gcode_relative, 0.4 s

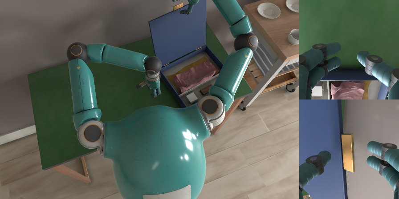R 637 -252 355, 42 33 -84, 81 27 51, 50, tips 0 -34 146, 12 33 147, -12 33 147. L 309 -43 151, 6 2 -100, 94 32 6, 22, tips 0 20 146, 12 -19 147, -12 -19 147. Base. Camera -230 57 1151, 44 -7 -90, -20 -98 -2

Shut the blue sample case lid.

T1 G91 G1 X-20.8 Y-7.0 Z-22.3 A0.9 B0.4 C0.7 S49.6
T2 G91 G1 X0.0 Y0.0 Z0.0 A0.0 B0.0 C0.0 S22.5
